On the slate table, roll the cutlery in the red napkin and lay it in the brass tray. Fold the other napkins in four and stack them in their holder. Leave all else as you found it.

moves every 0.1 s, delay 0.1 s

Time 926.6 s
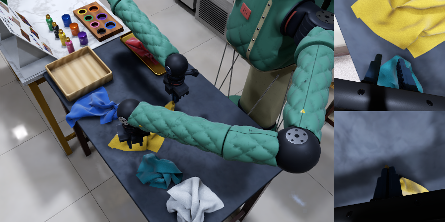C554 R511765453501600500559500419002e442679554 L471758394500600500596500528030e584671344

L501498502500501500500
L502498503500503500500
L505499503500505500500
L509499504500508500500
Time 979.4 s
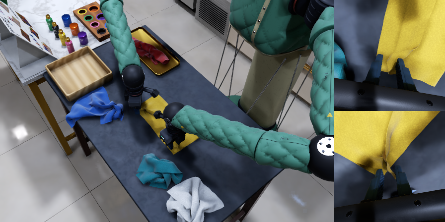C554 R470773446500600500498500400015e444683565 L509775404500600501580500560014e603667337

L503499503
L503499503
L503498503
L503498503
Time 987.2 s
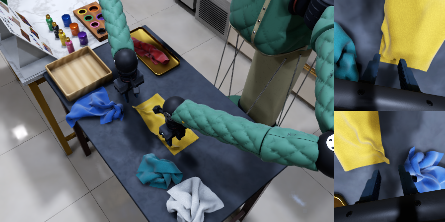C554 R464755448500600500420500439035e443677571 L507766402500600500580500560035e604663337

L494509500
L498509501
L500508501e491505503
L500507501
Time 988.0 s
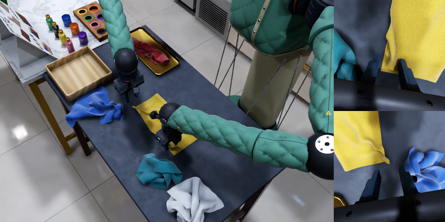C554 R465755448500600500420500439035e443677571 L505774402500600500580500561035e601667338

hold
L501501502
hold
hold
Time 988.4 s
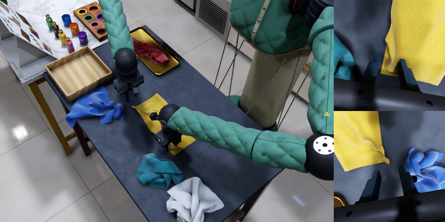C554 R465755448500600500420500439035e443677571 L505776402500600500580500560035e601667338

hold
L500499501499500500492
hold
L501499501500500500500
L501498501
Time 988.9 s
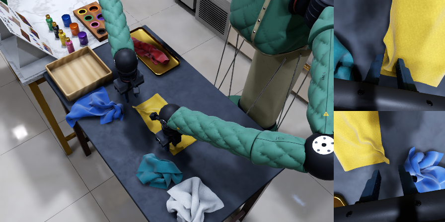C554 R464755448500600500420500439035e443677571 L505776402500600500580500560027e600667338

L501498501500500500490
hold
hold
hold
L501499502500500500491
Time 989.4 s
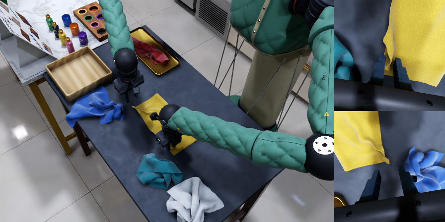C554 R465755448500600500420500439035e443677571 L505776402500600500580500560017e601667338

L501499502500500500491
L501498502500500500503
hold
L500498501500500500495
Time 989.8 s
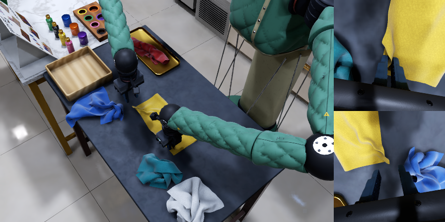C554 R465755448500600500420500439035e443677571 L505776402500600500580500560008e601667338

hold
L501499502
hold
L501499501
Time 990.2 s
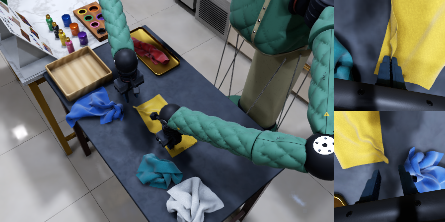C554 R465755448500600500420500439035e443677571 L505776402500600500580500560002e601667338

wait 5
L501498501
L501497501
L502495501
L503493500
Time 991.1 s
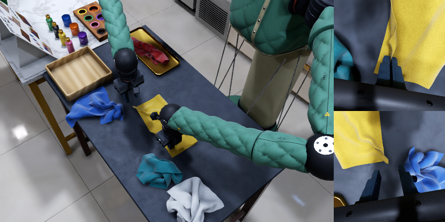C554 R465755448500600500420500439035e443677571 L506775402500600500580500560002e601667338

L504492499
L505492498
L506493497
L506495496
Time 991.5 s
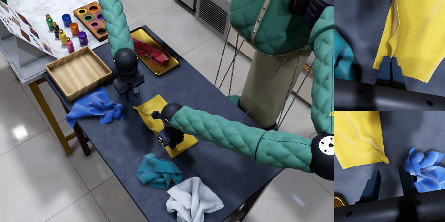C554 R465755448500600500420500439035e443677571 L507772401500600500580500560002e604666337

L506497495
L506500495e500500500
L506501496
L505501497
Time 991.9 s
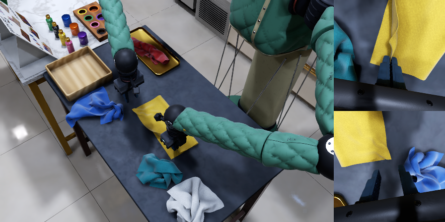C554 R465755448500600500420500439035e443678571 L510773398500600500580500560002e607665336

L504501498
hold
hold
hold
L499496500
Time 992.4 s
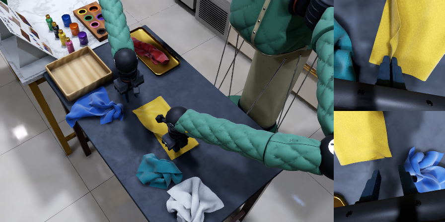C554 R465755448500600500420500439035e443677571 L511773398500600500580500560002e608665336

L498494499499500500522
L496492497
L493492496500500500540
L491492494500500500529
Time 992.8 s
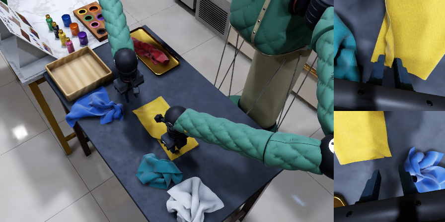C554 R465755448500600500420500439035e442677571 L509771396500600500580500560041e608664336

L491491493500500500509
L494487494
L500482495500500500496
R501498501 L509476496e507488498
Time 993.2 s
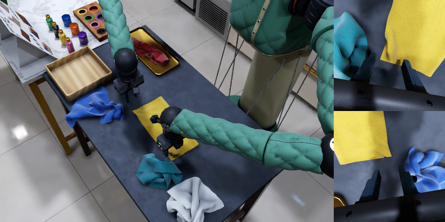C554 R464755448500600500420500439035e443677571 L506766393500600500580500560050e608662336

L519473497500500500494
L530474499
L539478500
L544483501
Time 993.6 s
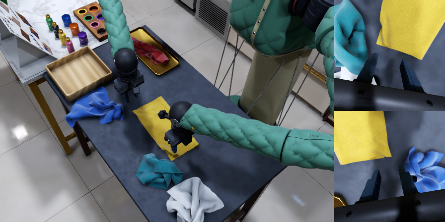C554 R465755448500600500420500439035e442678571 L518756392500600500580500560044e622657333

L543488502
L535492503e527497498
L525495503
L512497502
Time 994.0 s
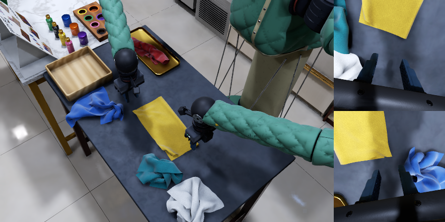C554 R465754448500600500420500439035e443677571 L532752392500600500580500560044e636656332

hold
hold
hold
R501498501500502501500 L501499503499499500500
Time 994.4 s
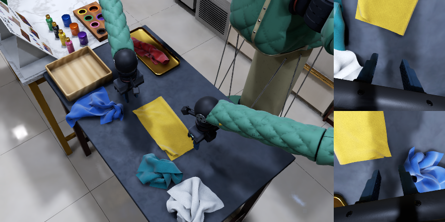C554 R464755448500600500420500439035e443677571 L533753392500600500580500560044e637656332

R501498500500504500500 L501499505499497501500
R502499499500508500500 L501499508500494501500
R503499498501513499500 L501499510500492501500
R504499497501516499500 L500500512499490501500
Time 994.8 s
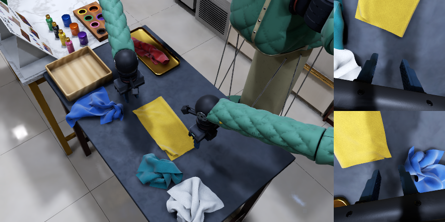C554 R465755447500600501414501449035e443678570 L534753395499600500575501566044e636657332

R505499496501517499500 L500500514499488501500
R506499496501518499500 L499500516500488501500
R507499495501519499500 L498500517500487501497
R507499494501518499500 L498501516499486502497
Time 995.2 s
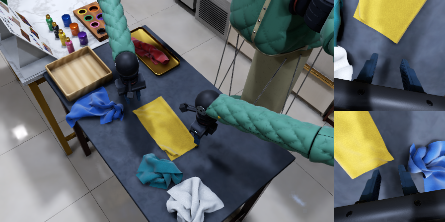C554 R467755445502600502404503473035e443680567 L533754400498600499562502579044e632658332

R507499493501518500500 L498502516499486502500e483503501
R507499493501518500500 L497503516500486501500
R508500492501519499500 L495502517500486501500
R508500492501519499500 L494503517500485502500
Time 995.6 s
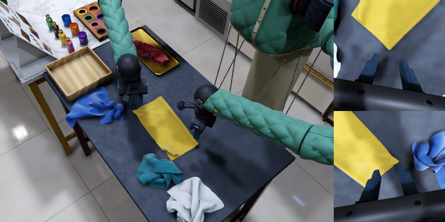C554 R470755441504600503400504500035e444682563 L532755407496600497544504590041e626660333

R508499492501518500500 L493502516500485502500
R509499492502518500500 L493503517500485502500
R509500492502518499500 L492502517500484502500
R510501490502518499500 L491503518500483502500e475506504
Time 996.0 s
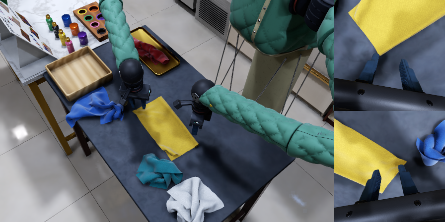C554 R474756437506600504404504527035e445685558 L528757413494600496522505597041e619663334

R511502489502519499500 L490503518500483502497e475506504
R512502488502519500500e504507480 L488502519500482502500
R512503488502518500500e504506480 L488503519501482502500
R512503487502517500500 L488503519501482503500
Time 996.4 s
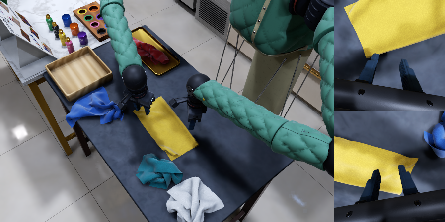C554 R478757432508600505415504552035e446687551 L523759421492600495496505600038e610666336

R514504486502518499500 L488504520501481503500
R514505486502518500500 L487504520501481503500
R513506487502517500500 L487504520501482503500
R513508487502517500500 L487506520501482502500
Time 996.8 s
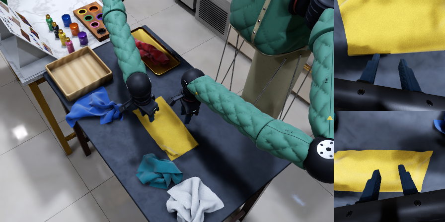C554 R484760425510599507431502572035e448690544 L518761428490599494469503595038e600672338

R514510488502516500500 L487508519501483502500e475514510
R513515490502513500500 L488512515500486502500
R510519494502510500500 L491516510500489502500
R507519498 L495518506
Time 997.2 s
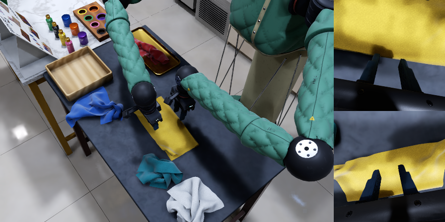C554 R489767421512599508447500585035e451695538 L513766434489599492449501586038e592678342

R503516501500502500500 L498516502
R502514502 L499515501
R502513502 L500513501
R501509501 L500509501
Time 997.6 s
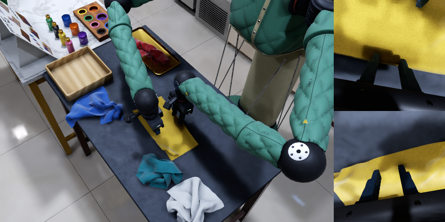C554 R490774421512599508448499586035e452699538 L512773434489599492448501586038e591683343

R500505501 L500505501
R500503501 L500503501500500500497
R501502501 L500502501
R501501501 L500501502
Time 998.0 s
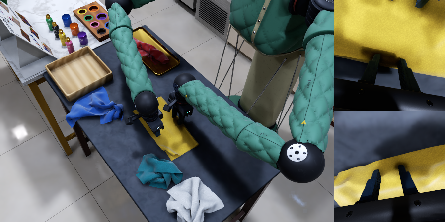C554 R490776421512599508448499585035e453700537 L512776434489599493448500586035e591684343

hold
R500500502
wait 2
R500500501500500500494 L501499501500500500494
Le498498500
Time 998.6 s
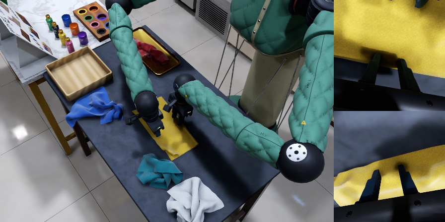C554 R489776421512599507448500585035e453700538 L512776434489599493448500586035e591684343

hold
L500499501
hold
hold
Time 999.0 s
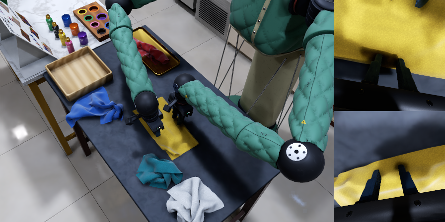C554 R489776421512599507448500585029e453700538 L512776434489599493448500586029e591684343

R501500502500500500495 L501499501500500500495
hold
R500500502500500500495 L500499501500500500495
hold
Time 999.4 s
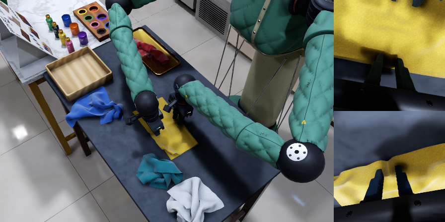C554 R490776421512599507448500585019e453700538 L512776434489599493448500586019e591684343

R500500502500500500494 L500499501500500500495
hold
R501500501500500500496 L501499502499500500495
hold
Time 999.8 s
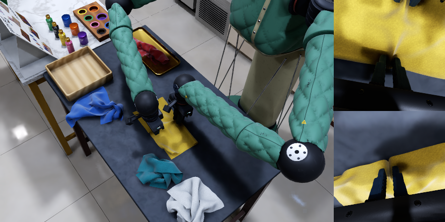C554 R489776421512599507448500585009e453700538 L512776434489599493448500586008e591684343

hold
R500500502 L500499501
R500500502500500500495 L500499501500500500495
hold
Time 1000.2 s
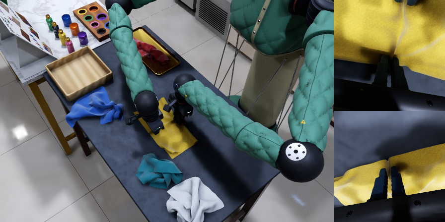C554 R489776421512599507448500585002e453700538 L512776434489599492448501586002e591684343

L501499501
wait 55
R500499501 L501498502
R500497501 L501496502
R500494501 L500493501
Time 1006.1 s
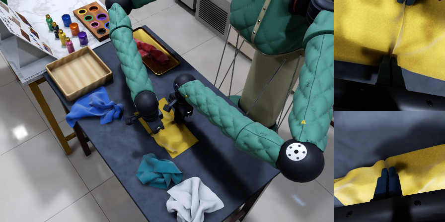C554 R489776421512599507448500585002e453700538 L512776435489599492448501586002e591683343

R500490501 L500490501
R501487501 L501488502
R501486501 L501487502
R500486501 L500486501
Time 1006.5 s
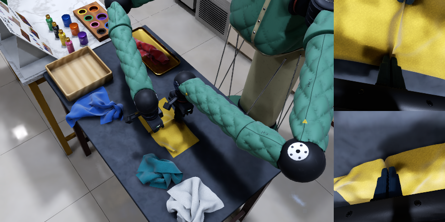C554 R489772421512599507448500585002e452698538 L512772435489599492448501586002e591682343

R500486501 L500486501
R500488501 L501487501
R500490501 L501490501
R500492501 L500492501e499495499
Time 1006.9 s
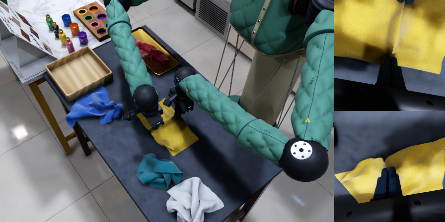C554 R489767421512599507448500585002e451696538 L512767434488599492448501586002e592679342

R500494502 L500495502e498495499
hold
hold
hold
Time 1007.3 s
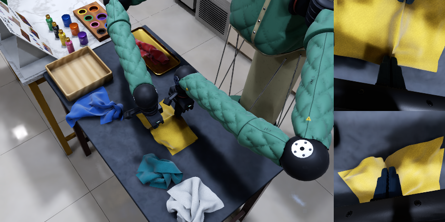C554 R489766421512599507448500585002e451695538 L512766435489599493448500586002e591678342

L501498501
R501497501 L501497501
R501494501 L500495501
R500489501 L500490501
R500484501 L501484502
R500479501 L501479502
